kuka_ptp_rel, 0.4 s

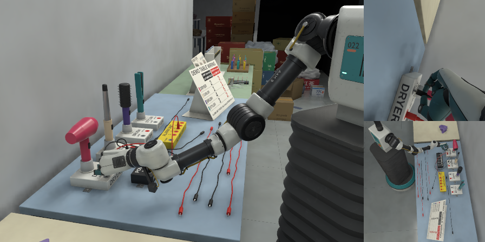R joints 29 13 40 -73 -32 26, 599 -486 863, 8 -89 -45, 100 8 4, 1, tips 17 35 106, 19 55 108, 6 45 62, -10 43 56, -22 42 51. Torso joints 415. Base. Camera 803 469 1379, -44 -83 -34, -89 46 0

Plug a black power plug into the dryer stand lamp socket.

PTP_REL {A1 -0.83, A2 -0.16, A3 3.41, A4 3.73, A5 -1.06, A6 -4.40}
GRIP(0.0)
